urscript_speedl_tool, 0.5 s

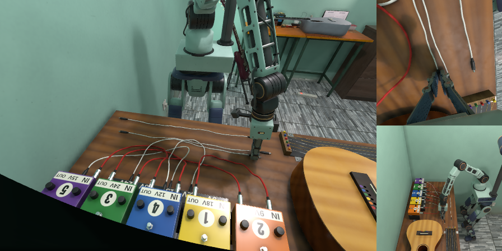R 255 523 406, 14 99 -4, 26 0 97, 10. Base. Camera 545, 1 69 73, 100 -1 0

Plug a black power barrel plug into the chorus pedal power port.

speedl(in_tool([0.008, 0.003, -0.037, 0.02, 0.01, 0.09]), a=5)
rq_move(255)
set_base([0.000, 0.000, 0.000])
